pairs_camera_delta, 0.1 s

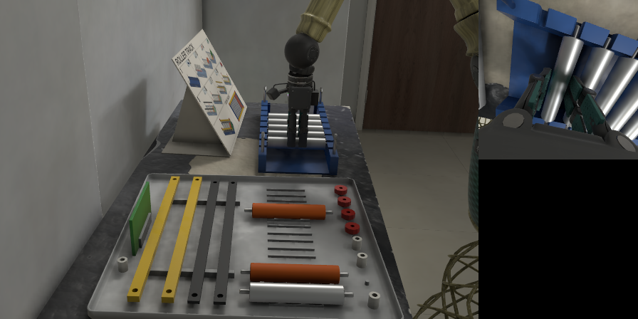R 154 -60 1389, -1 91 41, 6 -41 91, 36. Base. Camera 1335, 1 -91 -41

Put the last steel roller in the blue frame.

position x=+0 y=-20 z=-13 rotation rx=+0.0 ry=+0.0 rz=+0.0 | base forward=+0 left=+0 turn_left=+0.0
